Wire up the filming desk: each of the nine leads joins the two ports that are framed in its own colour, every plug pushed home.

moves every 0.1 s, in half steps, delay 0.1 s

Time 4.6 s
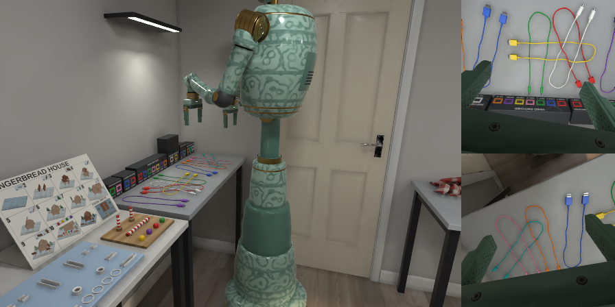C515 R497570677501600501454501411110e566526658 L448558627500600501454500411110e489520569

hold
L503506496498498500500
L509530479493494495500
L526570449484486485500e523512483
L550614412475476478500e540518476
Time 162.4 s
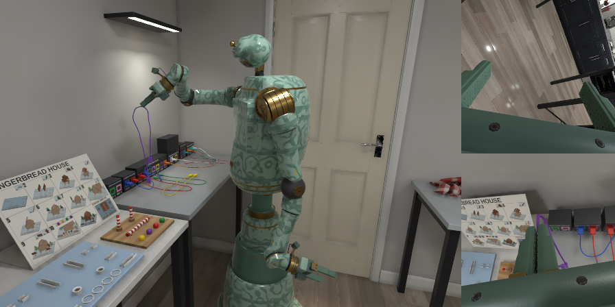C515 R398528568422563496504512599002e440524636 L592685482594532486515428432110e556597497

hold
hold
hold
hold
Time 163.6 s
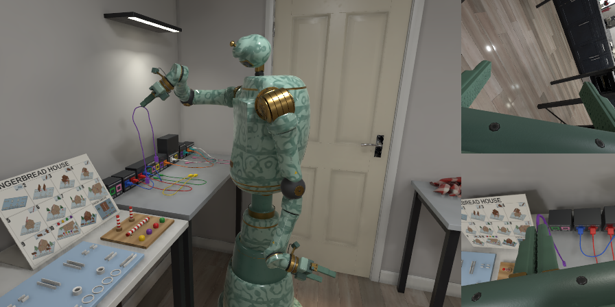C515 R398528568422563496504512599002e440524636 L592685482594532486515428432110e556597497

hold
hold
hold
hold
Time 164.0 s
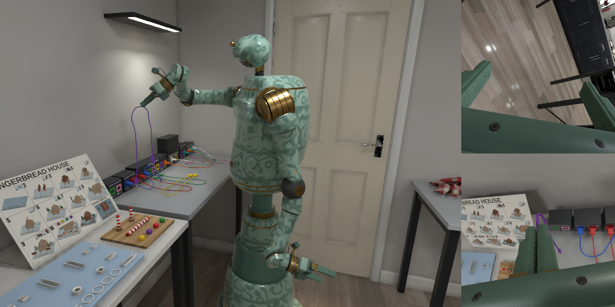C515 R398528568422563496504512599002e440524636 L592685482594532486515428432110e556597497

hold
hold
hold
hold
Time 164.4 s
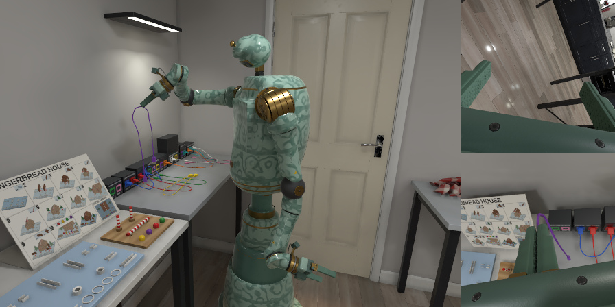C515 R398528568422563496504512599002e440524636 L592685482594532486515428432110e556597497

hold
hold
hold
hold
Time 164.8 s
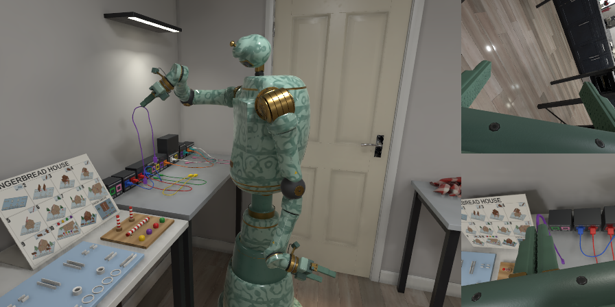C515 R398528568422563496504512599002e440524636 L592685482594532486515428432110e556597497

hold
hold
hold
hold
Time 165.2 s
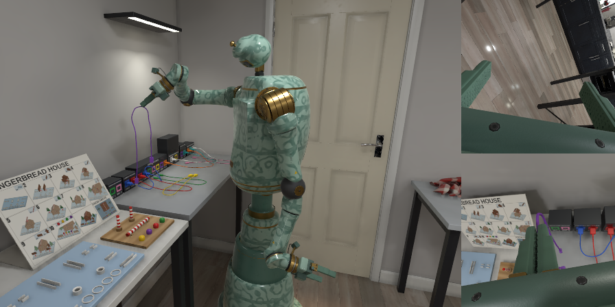C515 R398528568422563496504512599002e440524636 L592685482594532486515428432110e556597497

hold
hold
hold
hold
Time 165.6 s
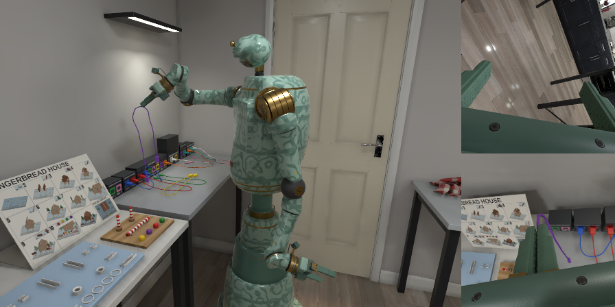C515 R398528568422563496504512599002e440524636 L592685482594532486515428432110e556597497

hold
hold
hold
hold
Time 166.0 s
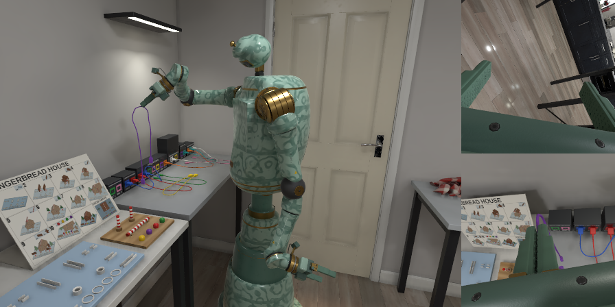C515 R398528568422563496504512599002e440524636 L592685482594532486515428432110e556597497

hold
hold
hold
hold
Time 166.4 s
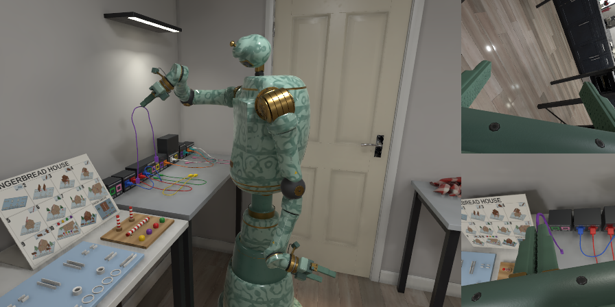C515 R398528568422563496504512599002e440524636 L592685482594532486515428432110e556597497

hold
hold
hold
hold
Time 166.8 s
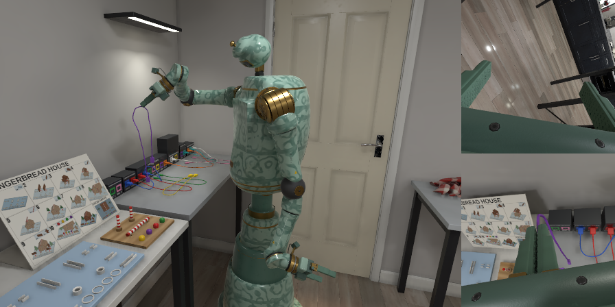C515 R398528568422563496504512599002e440524636 L592685482594532486515428432110e556597497

hold
hold
hold
hold
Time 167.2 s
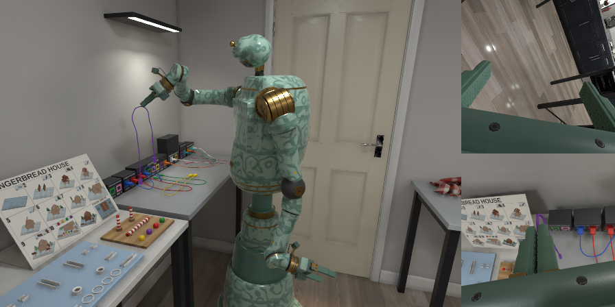C515 R398528568422563496504512599002e440524636 L592685482594532486515428432110e556597497

hold
hold
hold
hold
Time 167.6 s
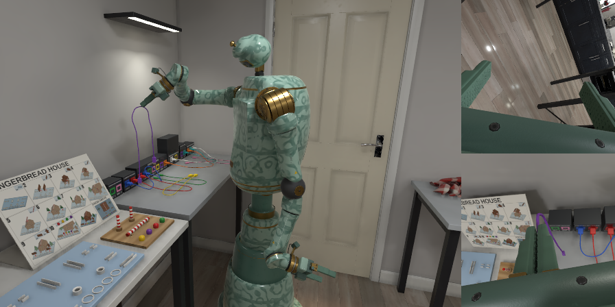C515 R398528568422563496504512599002e440524636 L592685482594532486515428432110e556597497

hold
hold
hold
hold
